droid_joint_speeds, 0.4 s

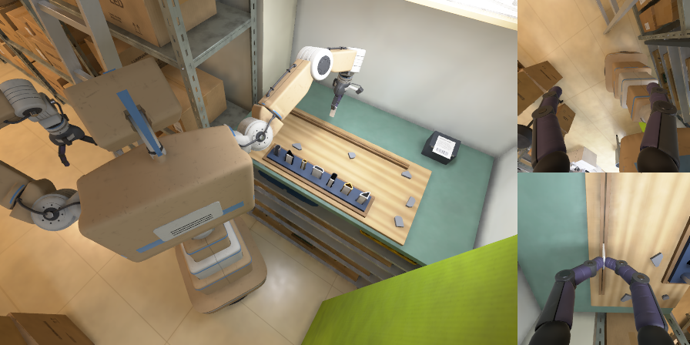R joints 146 55 108 55 39 58 18, 175 -771 176, 0 0 -100, -47 88 0, 0, tips 0 -7 145, 0 7 146. L joints 133 39 -105 122 -84 34 -99, 318 258 255, 0 0 -100, 0 -100 0, 126, tips 0 75 146, 0 -74 147. Torso joints 541. Base. Camera -431 -65 979, 47 -24 -85, -45 -89 0

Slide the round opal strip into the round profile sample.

[0.03, -0.04, -0.06, 0.07, 0.02, -0.04, -0.01, 1.00, 0.000, 0.000, 0.000, 0.000, 0.000, 0.000, 0.02, 0.04, 0.01, 0.05, 0.00, 0.00, 0.02, 0.00, 0.000, 0.000, 0.000, 0.000, 0.000, 0.000, 0.000, -0.095, 0.048, 0.236]
